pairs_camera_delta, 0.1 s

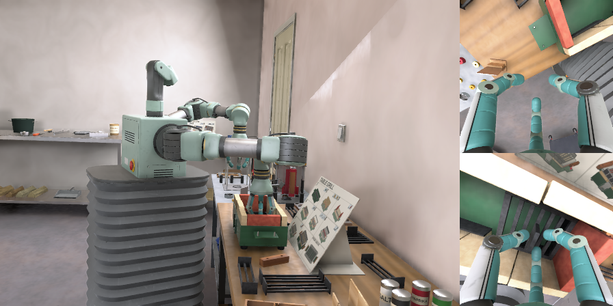R 117 241 1507, -1 99 13, -6 13 -99, 28, tips 0 -22 147, 19 11 147, -19 11 146. L 38 57 1824, -4 99 13, 7 13 -99, 47, tips 0 32 146, 27 -16 147, -27 -16 146. Base. Camera 517, 4 -99 -12

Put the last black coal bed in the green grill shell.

R: position x=+8 y=-39 z=-9 rotation rx=+0.0 ry=+0.2 rz=+0.0 grip=+1 index index_x=+0 index_y=+0 index_z=+0 middle middle_x=+0 middle_y=+1 middle_z=+0 | L: position x=+0 y=+0 z=+0 grip=-1 thumb thumb_x=+0 thumb_y=+1 thumb_z=+0 index index_x=+0 index_y=+0 index_z=+0 middle middle_x=+0 middle_y=+0 middle_z=+0 | base forward=+0 left=+0 turn_left=+0.0
